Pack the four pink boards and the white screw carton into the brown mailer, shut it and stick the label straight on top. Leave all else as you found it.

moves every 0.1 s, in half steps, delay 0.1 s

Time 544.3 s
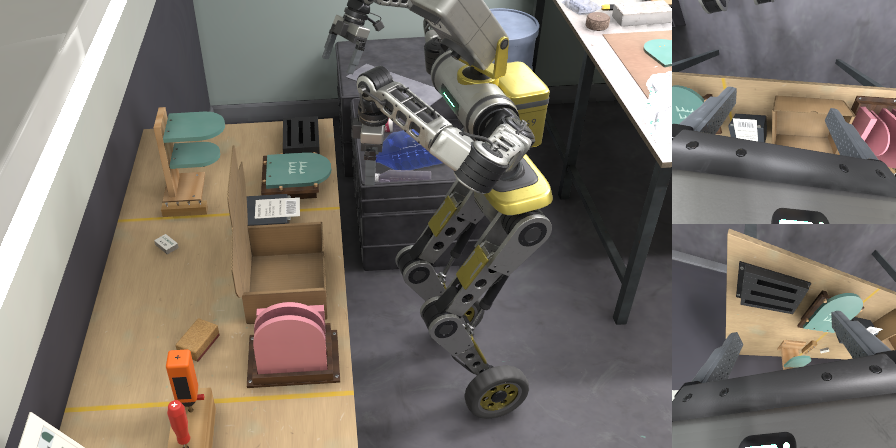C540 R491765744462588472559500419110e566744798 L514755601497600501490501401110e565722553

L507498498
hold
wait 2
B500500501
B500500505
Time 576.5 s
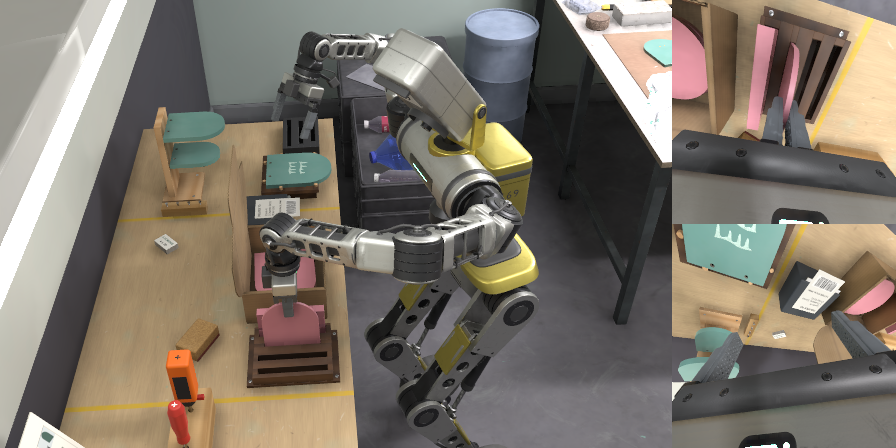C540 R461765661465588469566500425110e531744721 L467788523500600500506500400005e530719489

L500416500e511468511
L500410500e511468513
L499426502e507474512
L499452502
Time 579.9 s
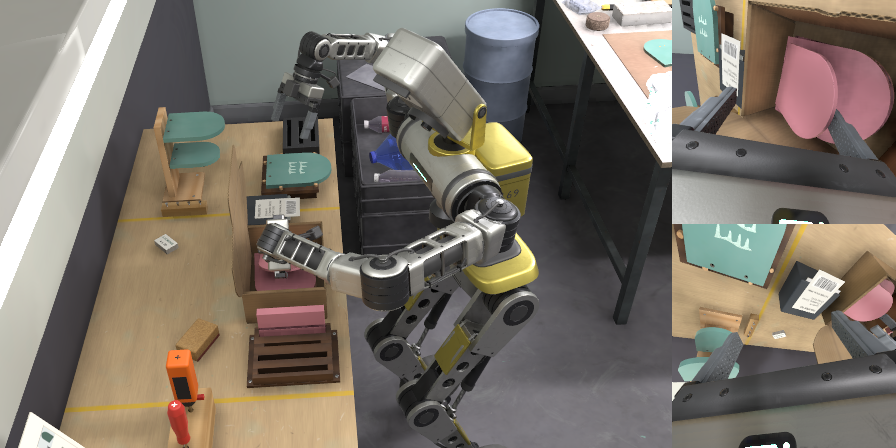C540 R461765661465588469566500425110e531744721 L460795579496572570503570428110e516743495

L501524488494500498500
L501536488484500500500
L500540492475500500500
L501538496471500499500
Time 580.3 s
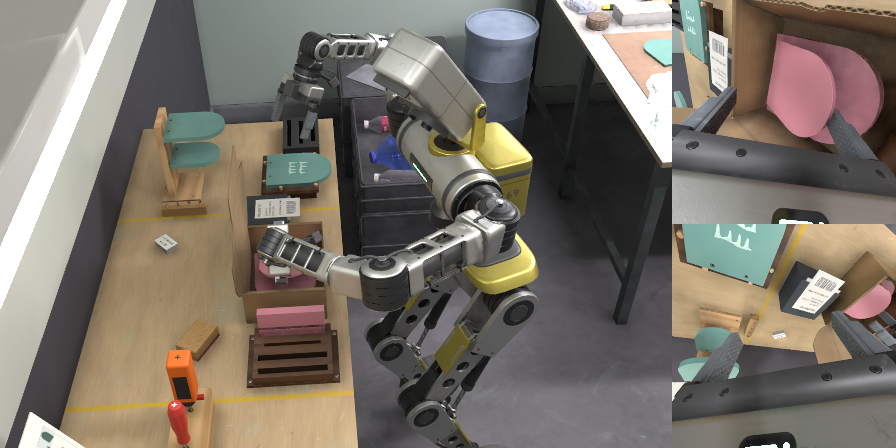C540 R461765661465588469566500425110e531744721 L460800577497576565504565424110e515743495

L499534496469500498500e479464538
L501520490477500500500
L500508484487500501500
L502504486
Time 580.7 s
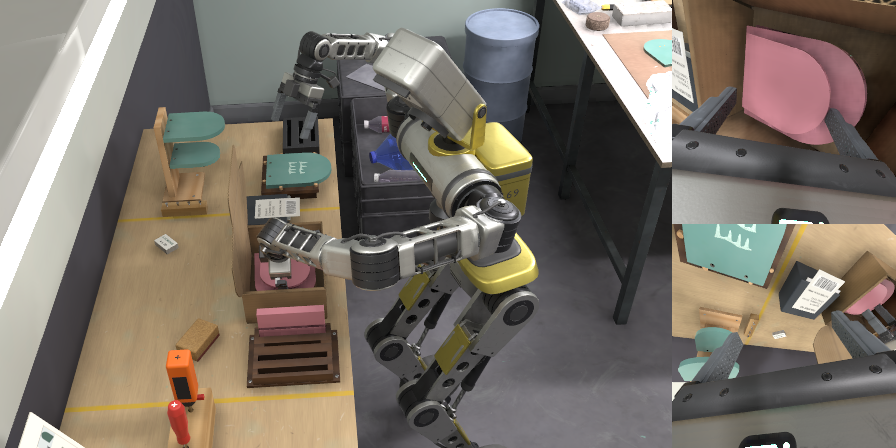C540 R461765661465588469566500425110e531744721 L460807575497587548504548413110e512736502

hold
hold
hold
R482504489500500500467 L500486500498500499460
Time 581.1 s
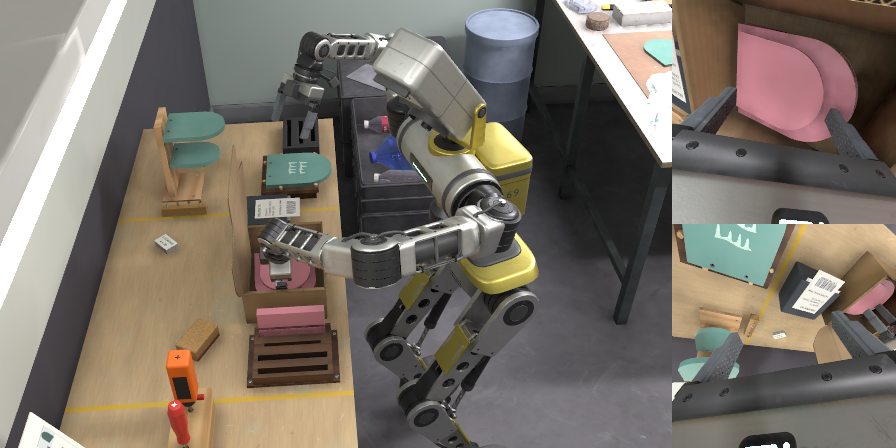C540 R461765661465588469566500425110e531744721 L460807574497588547504548412110e512736501

R461510477 L499472498492500500460
R433516463500498500500 L500468494480500499460
R415520453 L501472490471500499462
R407522446500498500500 L499474487466500497500
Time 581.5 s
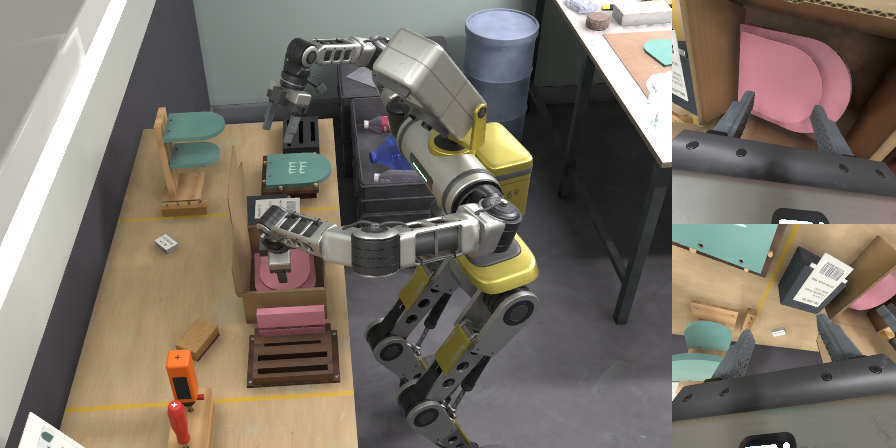C540 R448768654465589469566500425077e514746718 L460801573498593536505536407061e511729506

R405522446 L500474485465500499500
R402522447499498502500 L501474480465500499500e498450547
R402522447 L504476468466500497500
R403522445499498502500 L509480444471498499500
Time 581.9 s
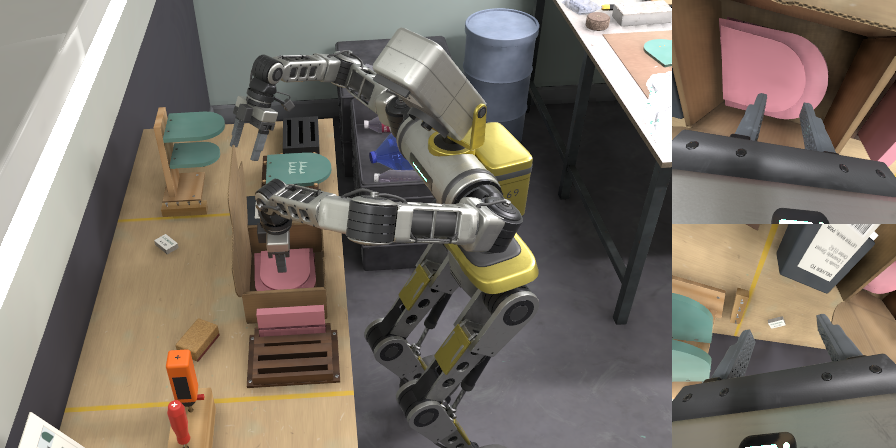C540 R428773642466588468568499426077e492752708 L460796568500599510505510401042e511719515

R405524446e424516436 L513486421480498499500
R407528446501498502500 L517494405488500499500e533484455
R406536448501498502500 L518500401e538490442
R412548451499498502500 L518504401e542498435
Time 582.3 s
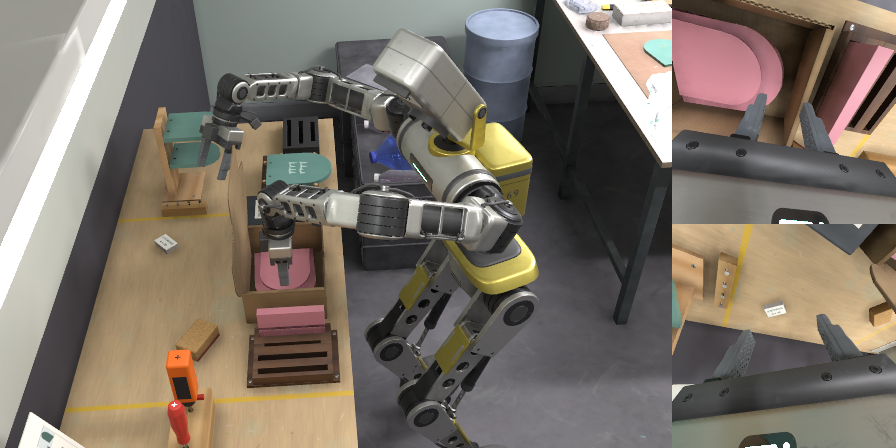C540 R408780630466588468569500428077e477755693 L464794549500600500506500400042e517715507

R417560455 L517504405e543504439
R424570459 L513502427
R431580463499498502500 L509502451
R438588469 L504500476
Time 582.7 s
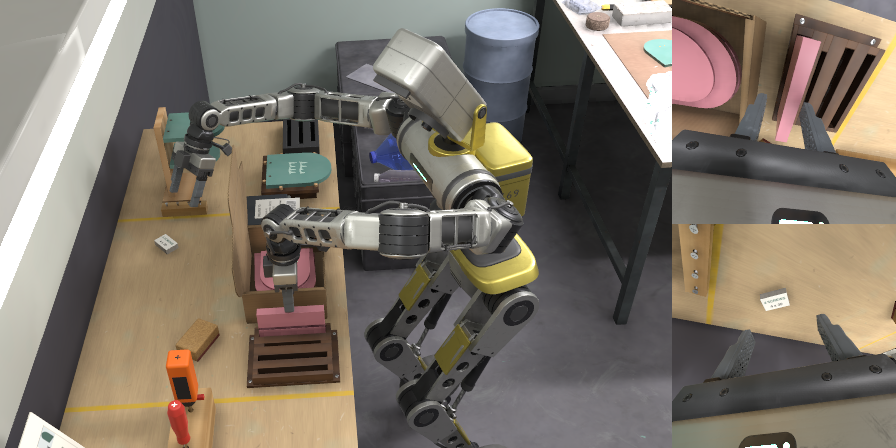C540 R393792621467588467570499428077e470759682 L467794534500600500506500400042e524716498

R443586472 L502500492500498500500
R456570478
R469548483
R483524493 L499500502
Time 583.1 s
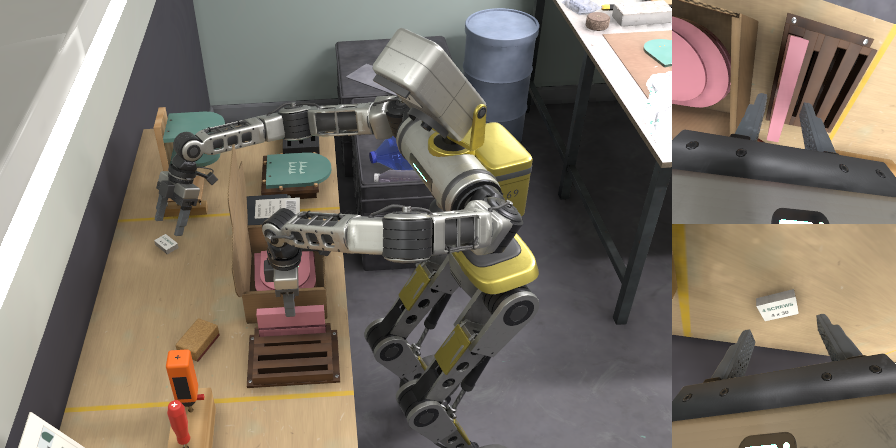C540 R382809615467588467570499429077e465765666 L467795532500600500506500400042e525716496

hold
hold
hold
R498510499 L500512500
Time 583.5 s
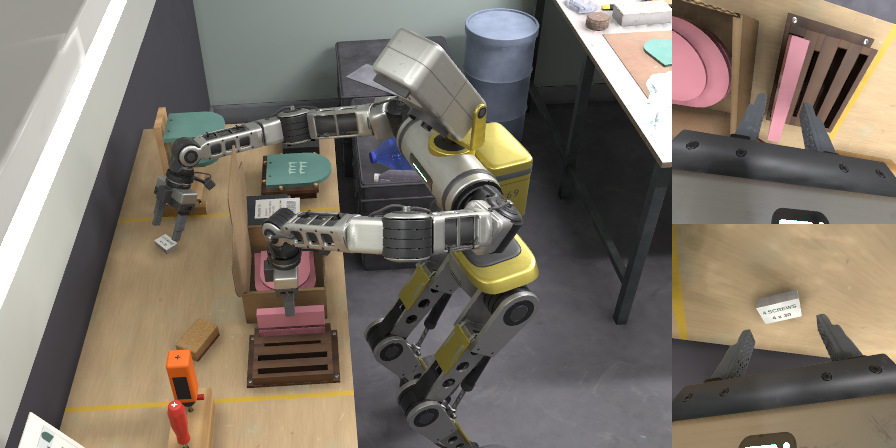C540 R381810615466588467570500429077e465766665 L467794532500600500506500400042e525716496

R496522499 L500524500
R495534497 L500536500
R493538496 L500542500e488532491
R495536497 L500538500e490532491
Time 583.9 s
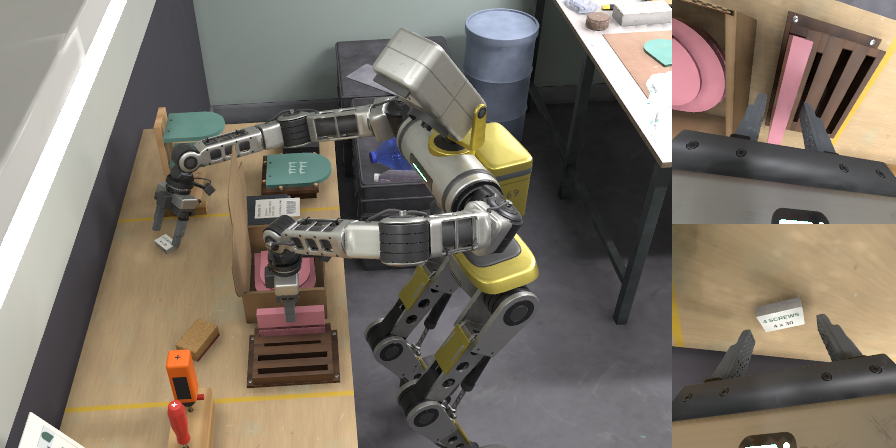C540 R380817615466588467570500429077e465768662 L467801532500600500506500400042e523721495

R497528497 L500530500
R498514499 L500516500
hold
hold
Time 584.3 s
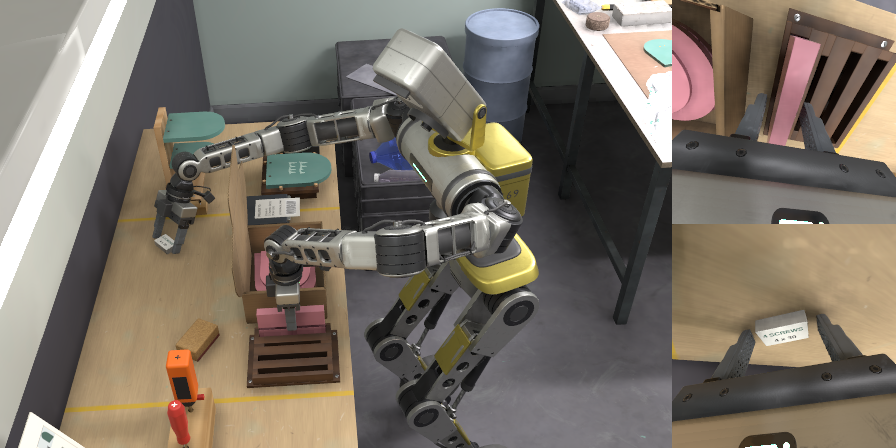C540 R380820614466588467570500429077e465769661 L467806532500600500506500400042e522723494

R500500500502500501476 L500500500500500500460
L500500500500500500460
L500500500500500500470
hold
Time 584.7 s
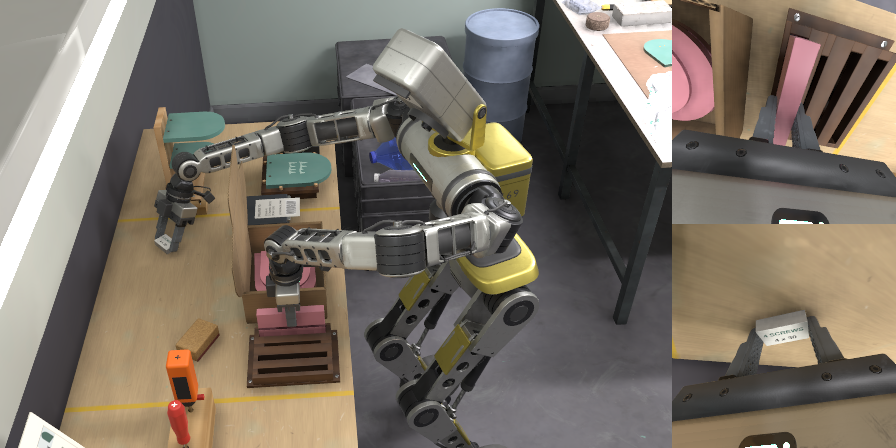C540 R380820614466588467570501429055e465769661 L467806532500600500506500400019e522723494

L500496500
L500484500
R500498500 L498466499
R502482501 L500446500
R503460503 L500430500
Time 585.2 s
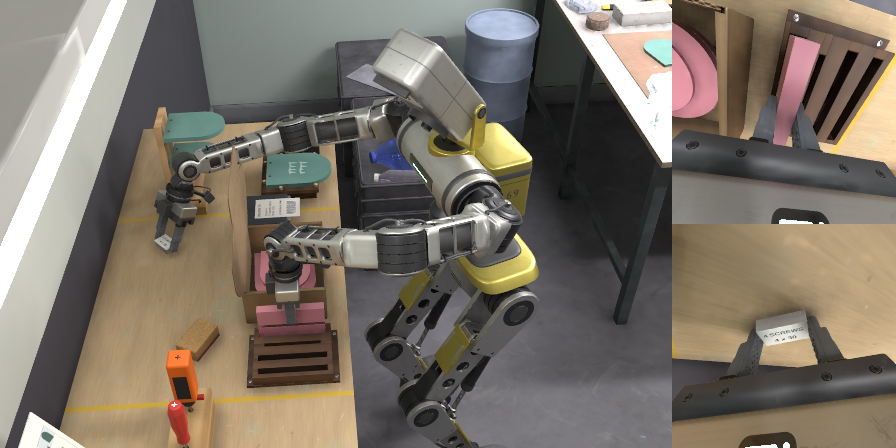C540 R380820614466588467570501429054e465769661 L467801532500600500506500400019e524721494

R505428505 L500416500e517464505
R505410505 L500412500e516462509
R505422503 L500428500e514470508
R503448503 L500452500
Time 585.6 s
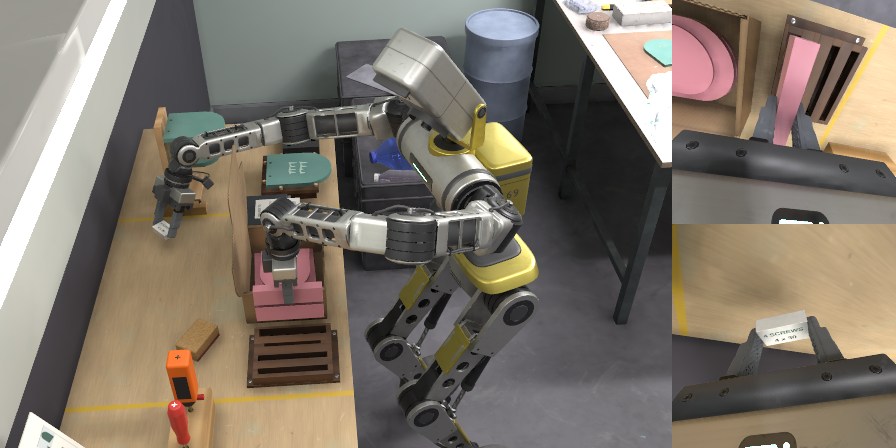C540 R381804615466588467570501428054e464762665 L467783532500600500506500400019e528714495

R502474501 L500476500
hold
L500500500
hold
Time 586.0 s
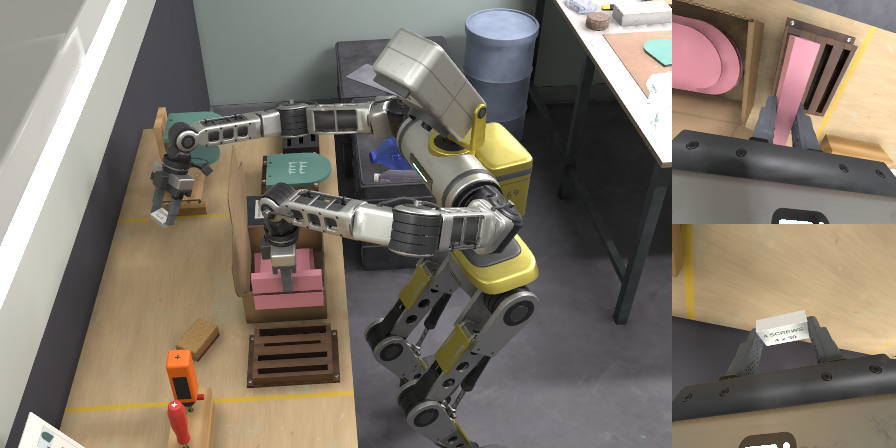C540 R381800615466588467570501429054e464761665 L467779532500600500506500400019e528713495

hold
hold
R512486507 L496500514508500500500
R529470516 L494500531516500500500
R547450527e520484563 L492500545524500502500
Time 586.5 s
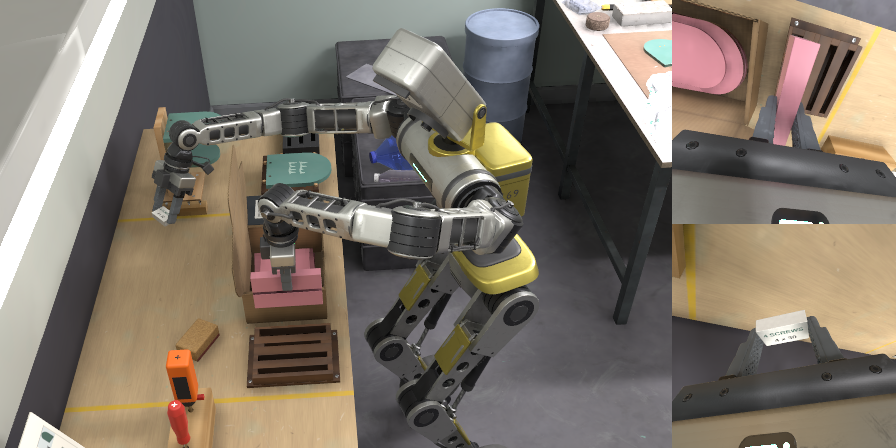C540 R384796617466588467570501428054e465761669 L466779535500600506506506400019e528714495

R563438534 L491500558531502502500
R576434539499498498500 L490504561535502501500
R583442539 L489508565534500503500
R591458539501496498500 L488514569534500503500e486530496
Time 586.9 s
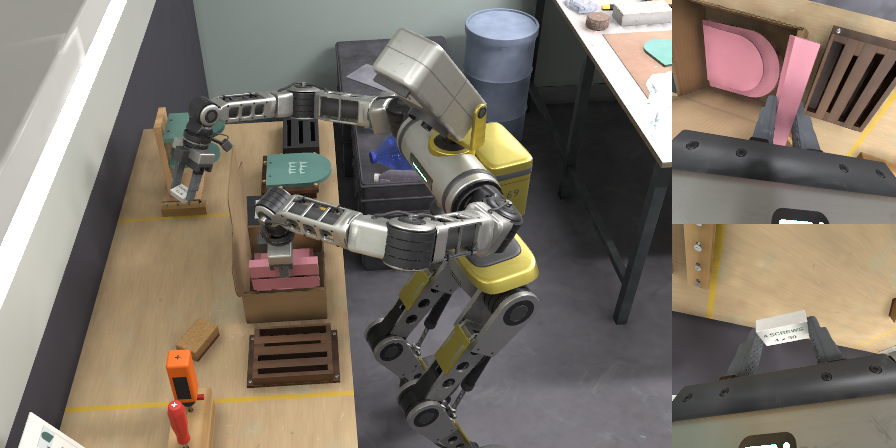C540 R399784625466588467570500429054e472757685 L464781548498595530505530405019e525720493

R597472540500494500500 L491520574535500501500
R601486540500492500500 L489530580535500501500
R604496538501492498500 L490540584532500502500
R604502538501490498500 L492548585531500502500e468554512
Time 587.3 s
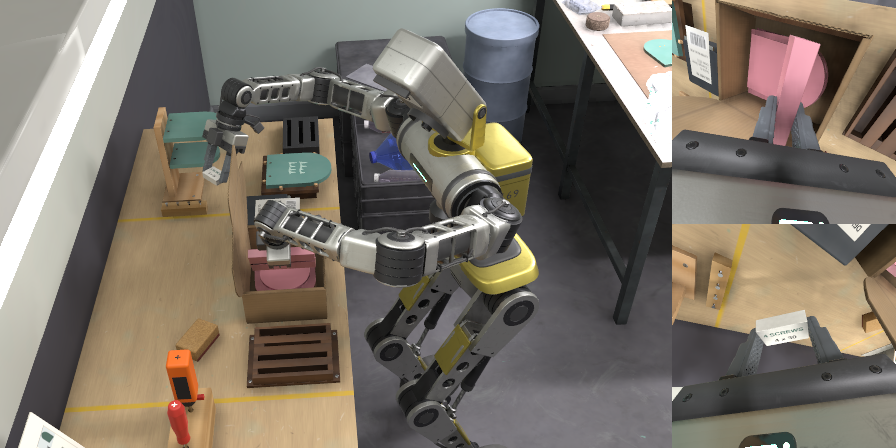C540 R420780633467588466574501432054e485756702 L461787565497585553505553415019e520730493

R604504538499490498500 L492552583529500501500e472554513
R606504539499492498500 L492552568522500502500e473554516
R606504539500492500500 L495546548514500502500e479542515
R604504536500490500500 L499536529508500502500e487528511
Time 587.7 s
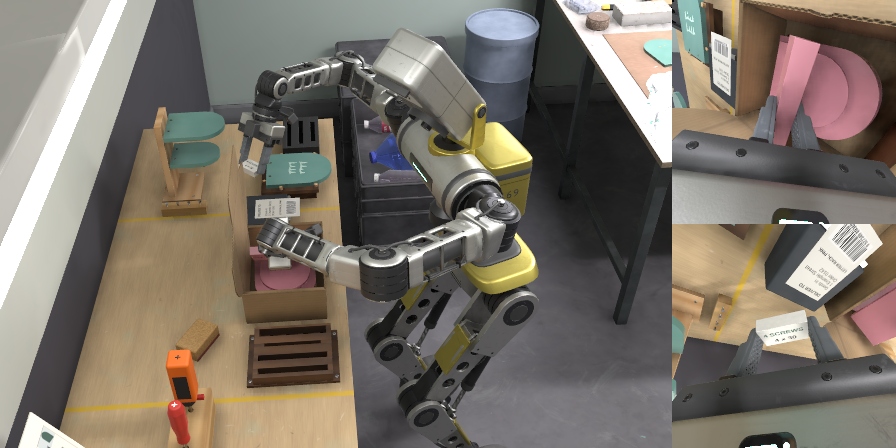C540 R443781642470588464577501437054e505749715 L460798580497575566504566425019e514741497

R598504535499492498500 L500526515
R580502528499494498500 L500514506
R555502519e565486511 L499504502500500500540
R527500509500496500500e532498504 L498500499500500500540
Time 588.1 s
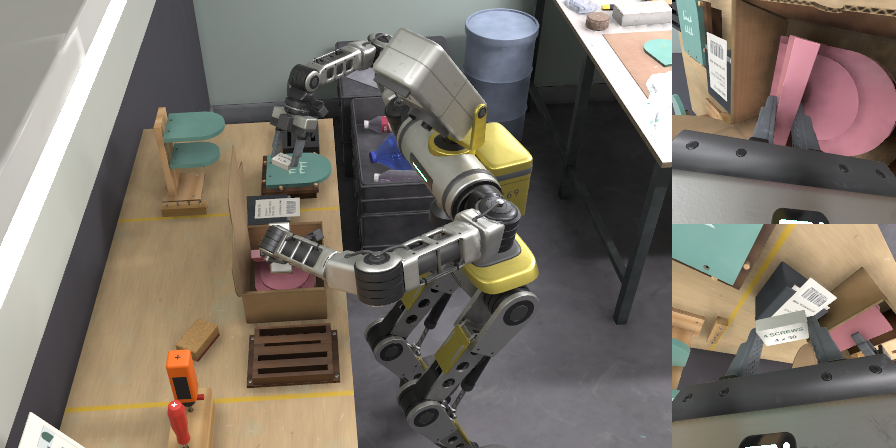C540 R459781648471588462580500440054e522742720 L460801582496574567504567426021e513743498

R507500504 L500500500500500500540
L500500500500500500540
L501500498500500500534
hold
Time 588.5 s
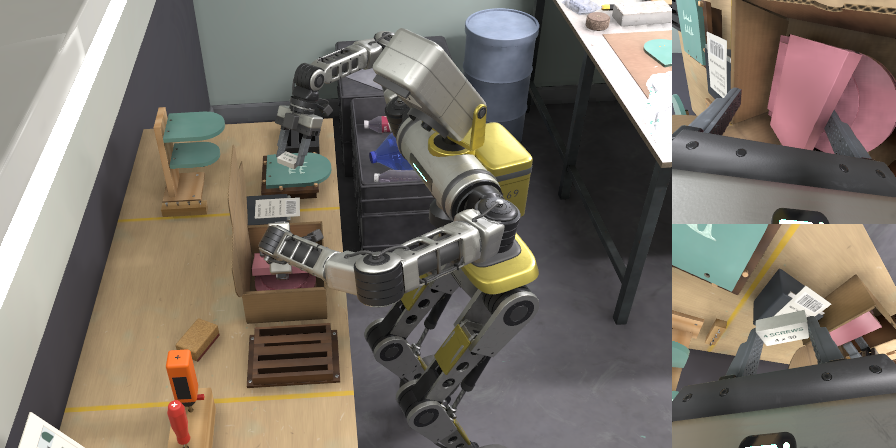C540 R461781648472588462581500441054e526742721 L460802582496574567504567426110e513743498

L501500498
L500504492
L500506484
L499496481498500499500
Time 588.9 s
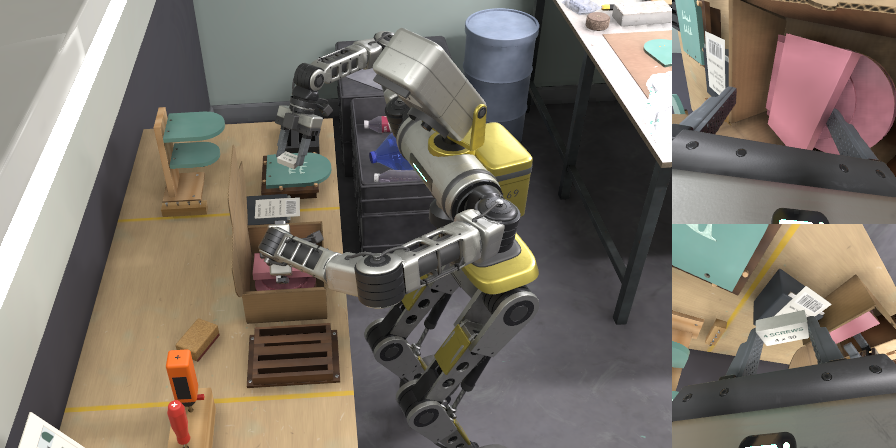C540 R461781648472588462581500441054e526742721 L460802580496574567504567426110e514744497

L500484484496500499473
L501480488484500500500
L501482490471500499500
L500486492463500498500e484432543
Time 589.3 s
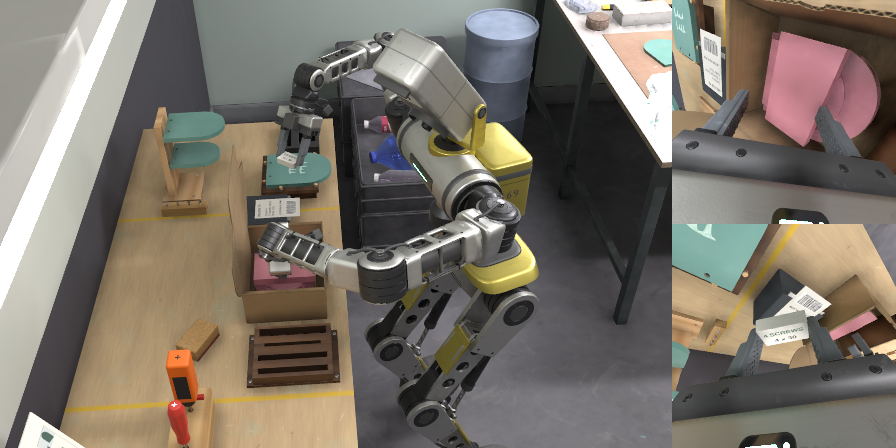C540 R461781648472588462581500441054e526742721 L460799577497581558504558419083e514737498

L501490490461500498500e485436548
L501492490461500498500e489442549
L501492490463500498500e488450553
L499488487463500498500
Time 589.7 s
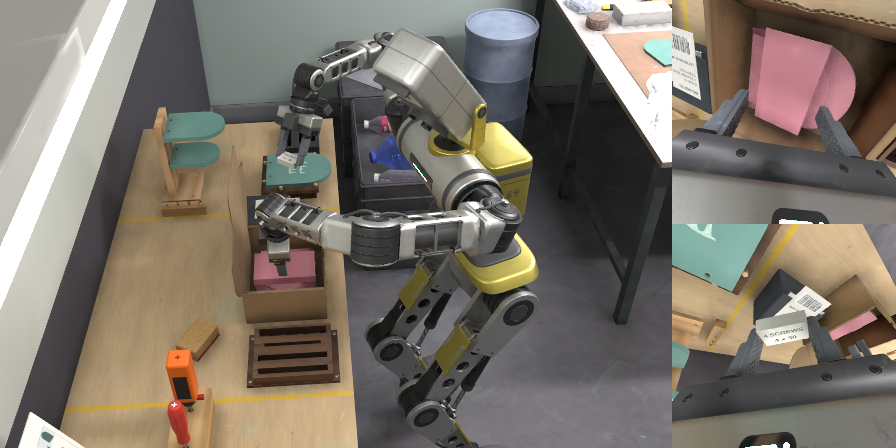C540 R461781648472588462581500441054e526742721 L460797575498594533505533406083e511724509

L502486484463500498500
L510482478463500498500
L521474466465500499500
L541466449475500500500e530450496
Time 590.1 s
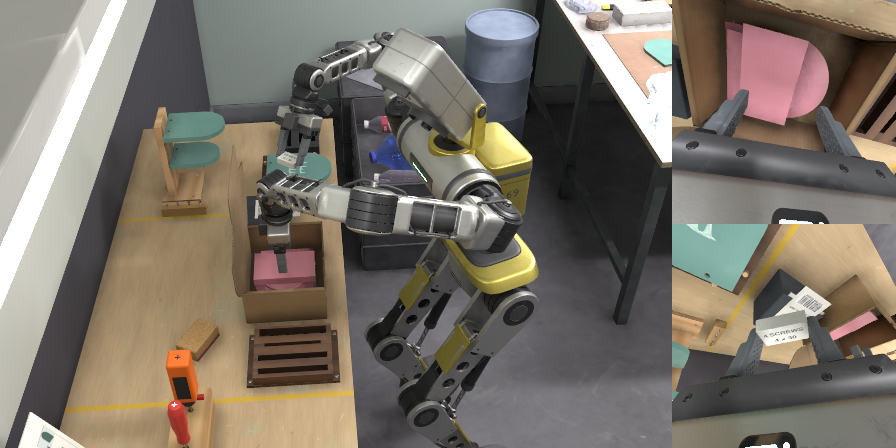C540 R461781648472588462581500441054e526742721 L462792570499600507505507400083e511716518

L554462438486500498500e547452465
L550468445494500498500e545466456
L535478462e534482466
L517490482
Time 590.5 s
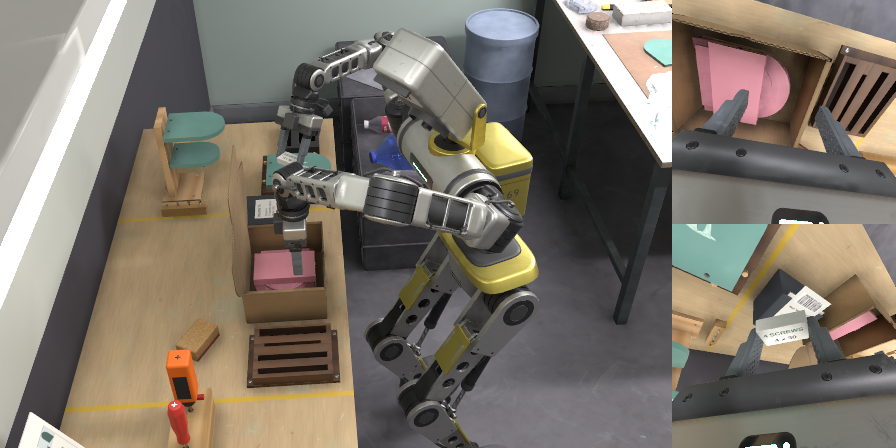C540 R461781648472588462581500441054e526742721 L472786559500600500506500400083e520708510

hold
L500498500
hold
L500500500 B499500499
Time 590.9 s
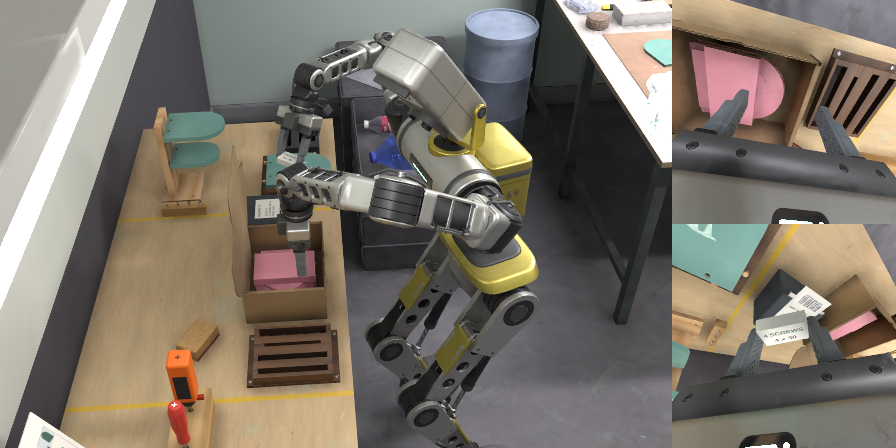C540 R461781648472588462581500441054e526742721 L473785558500600500505500400083e521708509

B495500491
B487500477
B478501461
B470502447
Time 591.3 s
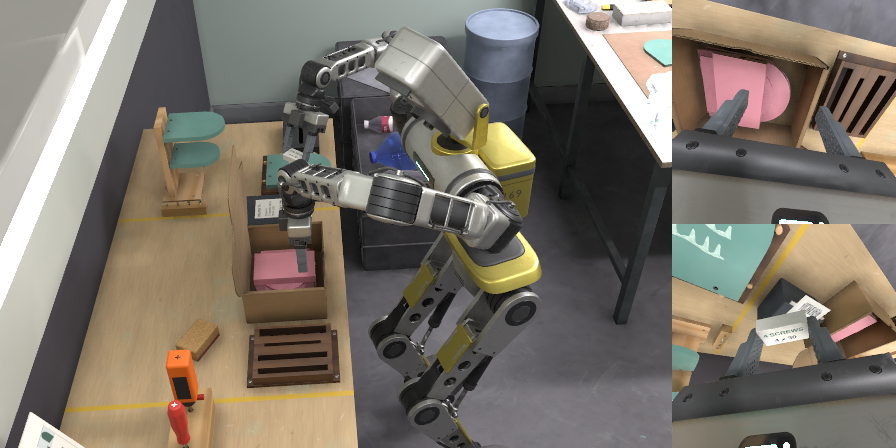C540 R468781656470588464577500436054e538742724 L475786565500600500499500400083e520708514

R503498503 L501498502 B464502436
B461502431
R501500502500502500500 B461502431
L500500500 B463502435
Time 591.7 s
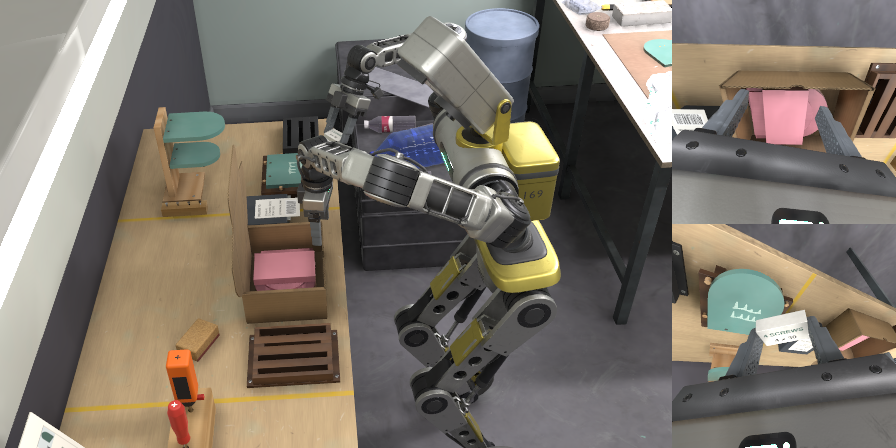C540 R498781679463588471562500422054e580742731 L486785588500600500479500402083e520708529

B468502443
B475502455
B484501470
R497500497 B493500487
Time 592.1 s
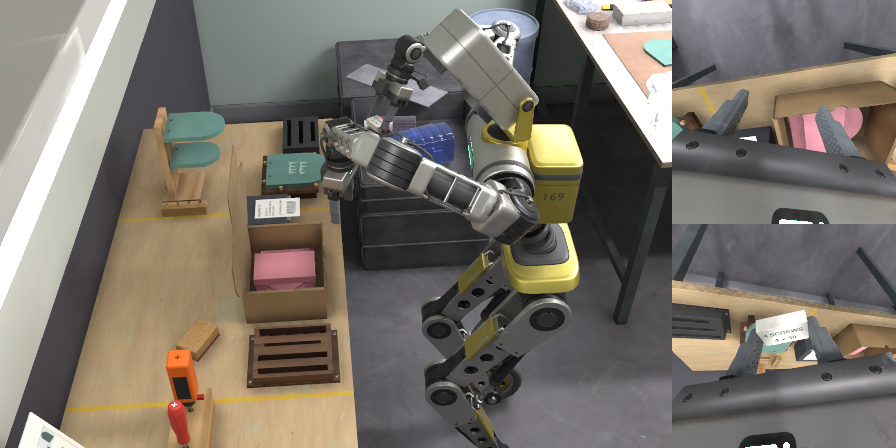C540 R521781691459588476550500414054e609742731 L496785603500600500466500406083e521708539

R495502497501498498500 L499502498
hold
R500500500
hold
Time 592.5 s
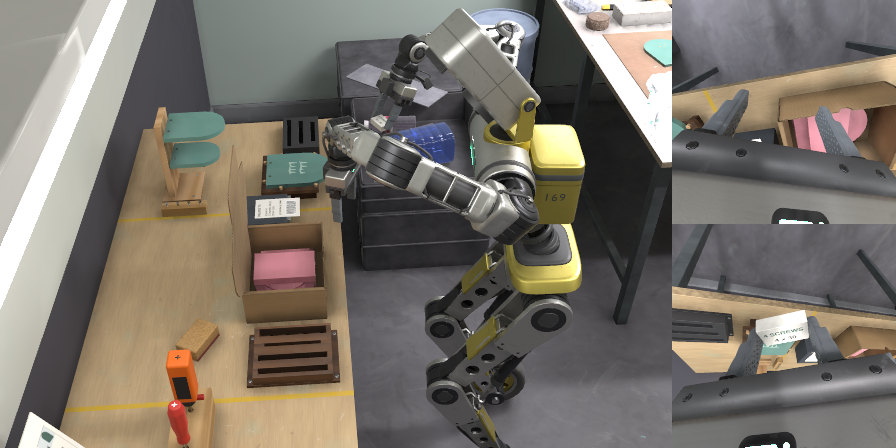C540 R521782690460588476551500414054e609742731 L496785603500600500466500406083e522708539

hold
hold
R491500481500496500500 L494494484502504501500
R477500461500494500500 L485488465503508503500
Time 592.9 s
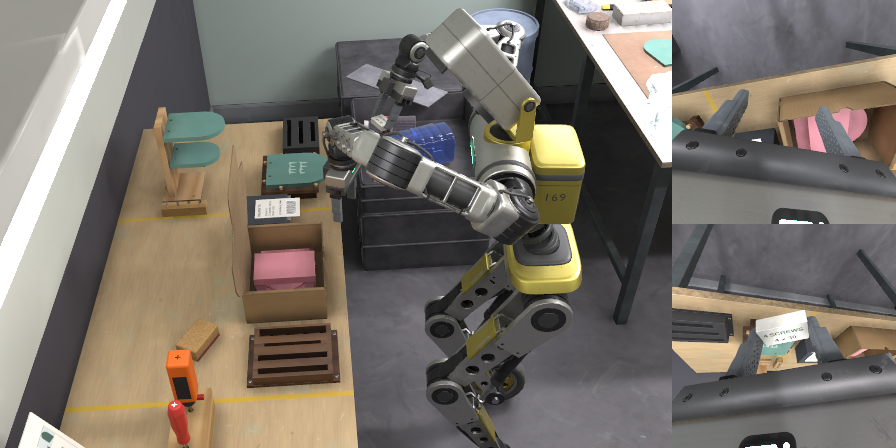C540 R521781690460588476551500414054e609742731 L496785602500600500465500406083e521708539

R463500436500490500500 L473480437505516505500
R453500419500486500500 L464474418506522508500e524504417
R450502410500484500500 L461470407506522508500e530508411
R450502410500484500500 L461470405506522508500e532516413
